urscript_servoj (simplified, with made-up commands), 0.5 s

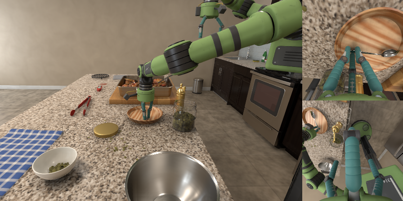R joints 107 14 -79 94 -72 104 -97, 413 1 404, 0 0 -100, 0 -100 0, 102. L joints 62 37 -81 63 73 -73 -69, 550 275 30, 0 0 -100, 99 -10 0, 15. Torso joints 919. Camera 17 795 403, 65 -67 -36, -72 -69 1
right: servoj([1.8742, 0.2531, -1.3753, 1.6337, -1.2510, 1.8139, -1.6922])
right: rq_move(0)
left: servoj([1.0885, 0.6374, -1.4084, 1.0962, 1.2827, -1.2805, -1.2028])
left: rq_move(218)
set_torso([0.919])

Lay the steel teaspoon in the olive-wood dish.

left: servoj([1.0848, 0.6328, -1.4087, 1.0875, 1.2802, -1.2750, -1.2057])
left: rq_move(187)
